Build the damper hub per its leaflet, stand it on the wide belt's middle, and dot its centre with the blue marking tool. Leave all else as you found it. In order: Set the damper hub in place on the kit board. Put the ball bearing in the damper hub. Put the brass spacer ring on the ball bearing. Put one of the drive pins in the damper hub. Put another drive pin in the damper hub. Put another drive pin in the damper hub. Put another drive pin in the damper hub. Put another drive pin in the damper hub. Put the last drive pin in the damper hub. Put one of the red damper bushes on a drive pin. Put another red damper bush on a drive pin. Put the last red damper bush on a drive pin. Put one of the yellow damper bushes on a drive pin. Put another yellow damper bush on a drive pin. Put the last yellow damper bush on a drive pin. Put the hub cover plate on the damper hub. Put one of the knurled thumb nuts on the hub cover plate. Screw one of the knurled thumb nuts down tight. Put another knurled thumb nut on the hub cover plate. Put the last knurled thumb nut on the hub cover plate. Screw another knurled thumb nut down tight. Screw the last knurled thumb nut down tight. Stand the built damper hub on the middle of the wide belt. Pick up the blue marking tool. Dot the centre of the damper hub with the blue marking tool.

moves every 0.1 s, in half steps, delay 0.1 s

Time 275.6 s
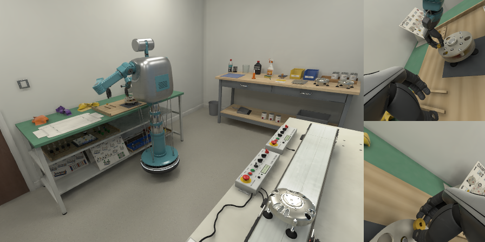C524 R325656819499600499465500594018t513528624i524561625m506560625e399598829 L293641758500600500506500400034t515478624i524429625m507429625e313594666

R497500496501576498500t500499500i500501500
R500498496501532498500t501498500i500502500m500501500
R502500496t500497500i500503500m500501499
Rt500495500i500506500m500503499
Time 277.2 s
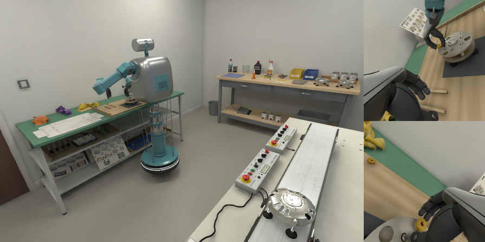C524 R325657818500600501434500575032t515523624i523570625m506570625e402590838 L293641758500600500506500400034t515478624i524429625m507429625e313594666

R500500500497388501500t500501500i500499500m500498500
R500498500499406502500t500504500i500496500m500495500
R499498502499428502500m500495500e500450518
R499498502498442499500t500504500i500496500m500495500
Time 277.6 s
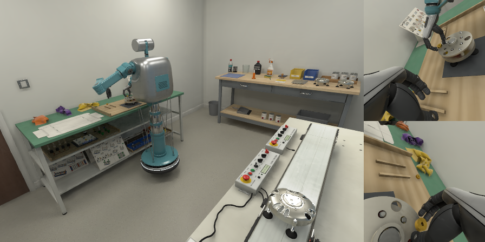C524 R325657818500600501400500507029t515524624i523569625m506568625e410582849 L293641758500600500506500400034t515478624i524429625m507429625e313594666

R498498504498446499500t500503500i500496500m500495500
R497498501499448502500t500503500i500496500m500500499
R496498503499452502500t500503500i500496500
R497498501500454500500t500499500i500496500m500502500
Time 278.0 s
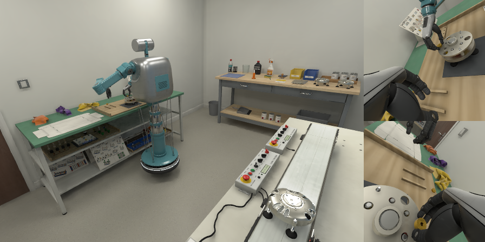C524 R325657819500600500406500466021t515528624i523564625m506564625e407573850 L292641758500600500506500400034t515478624i524429625m507429625e313594666

R498498499500452500500t499503499i500499500m500498500e508554489
R500500500500454500500t500508498i500499499m500496499
R502502501500470500500t500513497i499496498m500494498
R501500498500490500500e501516494
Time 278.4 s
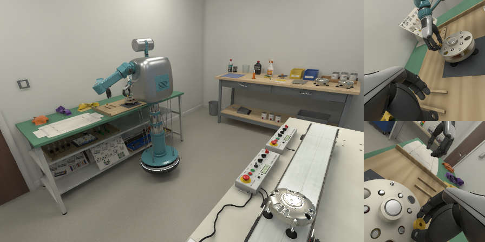C524 R325656819500600500423500436020t516528624i524563625m506563625e407582847 L293641758500600500506500400034t515478624i524429625m507429625e313594666

R498500499500518500500t500508498e511504506
R498500499500542500500t500507498m500497499
R500500500500554500500i500497499e510474519
R500500500500556500500
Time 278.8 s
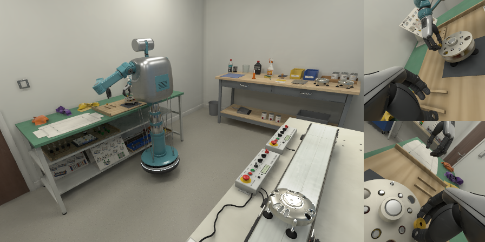C524 R325656819500600500417500444019t515529624i523562625m507562624e409582848 L293641758500600500506500400034t515478624i524429625m507429625e313594666

R501500498500558500500t501509498i499496499e508494506
R501500498500560500500t501510498m499496499
R501500498499562502500t502511498
R498500499499568502500i500495499
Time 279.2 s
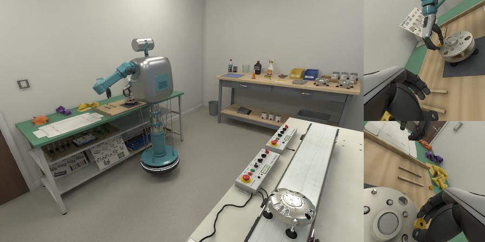C524 R325656819500600500401501483018t514529624i523562625m506563625e410581850 L292641758500600500506500400034t515478624i524429625m507429625e313594666

R498500499500588500500m500494498e489544474
R498500499500606500500
R498500499500614500500e455542440
R498500499500614500500
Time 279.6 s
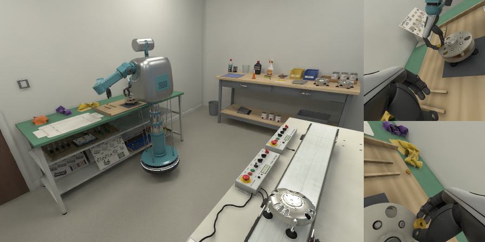C524 R325656819500600500410500544018t514529624i524562625m506562625e409590845 L293641758500600500506500400034t515478624i524429625m507429625e313594666

R498500499501614498500e437526414
R499500497501616498500t502508498i499497499m500497499
R499502497501616498500t501502500i500499500m500499500e433500396
R501502498501600498500t501500500i500501500m500501500e439482406
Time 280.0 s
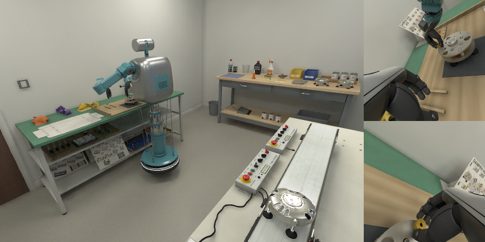C524 R325656819499600500473500596018t514528624i524561625m506562625e396596828 L293641758500600500506500400034t515478624i524429625m507429625e313594666

R502500496501558498500t501499500i500502500m500501500
R502500496501520498500t501498500i500503500m500501500
Rt500497500i500503500m500502499
Rt500495500i500507500m500505499
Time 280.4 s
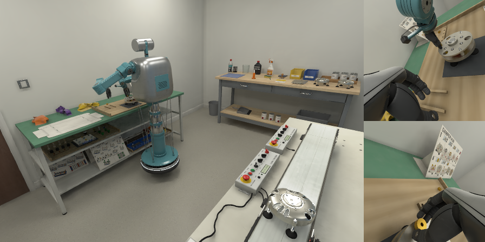C524 R325656819500600500519500598022t514527625i524563625m506565626e388594815 L292641758500600500506500400034t515478624i524429625m507429625e313594666

Rt500497500m500505500
Rt501498500
R503502499
hold
